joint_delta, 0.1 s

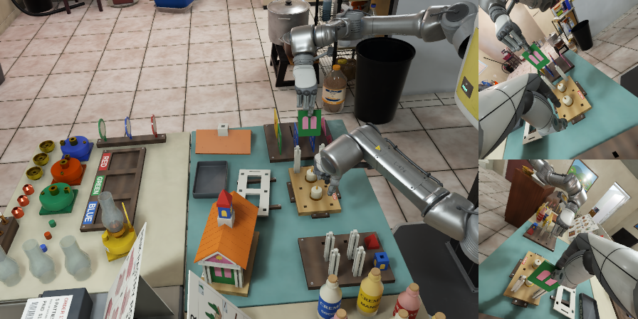R joints 56 55 -42 115 96 -65 -17, 587 -107 248, -2 13 -99, 14 98 12, 0, tips 17 43 133, 18 55 135, 7 48 68, -11 47 60. L joints 51 56 -47 113 95 -66 -31, 575 146 165, 0 -2 -100, -1 100 -2, 15, tips 15 -28 134, 16 -73 135, 7 -47 80, -11 -43 71. Torso joints 711. Base. Camera 843 1014 1008, -2 -77 -64, -100 6 -5

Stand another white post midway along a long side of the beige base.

R514470492474525478446501t506542475i509459473m500500500r500499500 L482543527468552476425501t500500500i499500500m500500500r501500500 B500500500
